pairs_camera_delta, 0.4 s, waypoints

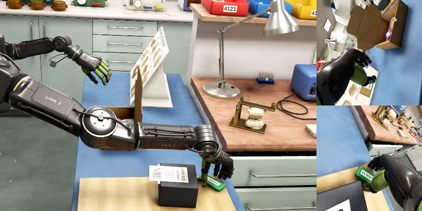R 169 232 1270, -8 90 44, 65 -29 70, 58, tips 15 10 124, 21 84 125, 4 83 125, -13 84 122, -28 86 109. L -246 -102 1688, 41 71 57, -77 -7 64, 42, tips 15 -18 124, 21 -75 125, 4 -75 125, -13 -76 121, -28 -78 109. Base. Camera 778, 8 -90 -43

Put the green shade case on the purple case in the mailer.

R: position x=+0 y=+4 z=+2 rotation rx=-0.1 ry=+0.1 rz=-0.1 grip=+1 thumb thumb_x=+0 thumb_y=+0 thumb_z=+0 index index_x=+0 index_y=+0 index_z=+0 middle middle_x=+0 middle_y=+0 middle_z=+0 ring ring_x=+0 ring_y=+0 ring_z=+0 little little_x=+0 little_y=+0 little_z=+0 | L: position x=+0 y=+0 z=+0 grip=-1 thumb thumb_x=+0 thumb_y=+1 thumb_z=-1 index index_x=+0 index_y=+1 index_z=+0 middle middle_x=+0 middle_y=+0 middle_z=+0 ring ring_x=+0 ring_y=+0 ring_z=+0 little little_x=+1 little_y=+0 little_z=-1 | base forward=+0 left=+0 turn_left=+0.0
